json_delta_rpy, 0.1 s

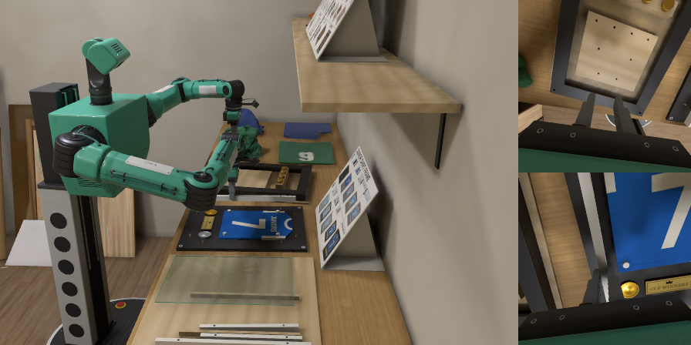R 468 132 72, -1 0 -100, 15 -99 0, 11. L 408 440 200, 0 -1 -100, 14 -99 1, 30. Base. Camera 885 -1542 831, -17 92 -36, 98 18 -1

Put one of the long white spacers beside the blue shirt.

{"right": {"position": {"x": 0.0, "y": 0.8, "z": -1.3}, "grip": 0.00}, "left": {"position": {"x": 0.0, "y": -0.3, "z": 0.1}}}
